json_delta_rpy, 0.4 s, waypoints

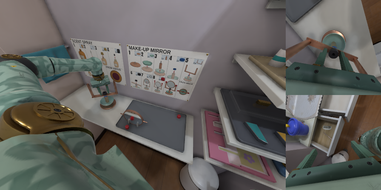R 261 -271 954, -4 -54 -84, -75 57 -33, 110. L 316 619 1020, 1 1 -100, -92 40 -1, 40. Base. Head 42 41. Camera 106 57 1456, 56 51 -65, 67 -74 0

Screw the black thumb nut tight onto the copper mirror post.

{"right": {"position": {"x": 0.1, "y": 0.1, "z": -0.1}}, "left": {"position": {"x": -0.2, "y": -0.2, "z": 1.3}, "rotation": {"roll": -0.6, "pitch": -0.1, "yaw": 48.5}}, "head": {"pan": 0.0, "tilt": -0.2}}
